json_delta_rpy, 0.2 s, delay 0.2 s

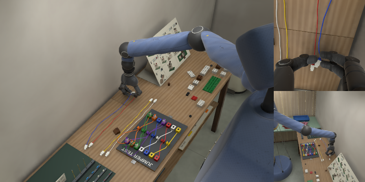R 928 -365 32, -1 -5 -100, 98 21 -2, 5, tips 0 -16 158, 15 9 158, -15 13 161. Base. Camera -80 654 1445, 49 -52 -69, -73 -68 -1

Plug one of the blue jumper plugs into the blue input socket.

{"arm": {"position": {"x": 3.8, "y": 0.1, "z": 40.2}, "rotation": {"roll": -0.1, "pitch": -2.6, "yaw": 0.0}, "grip": 0.00}}
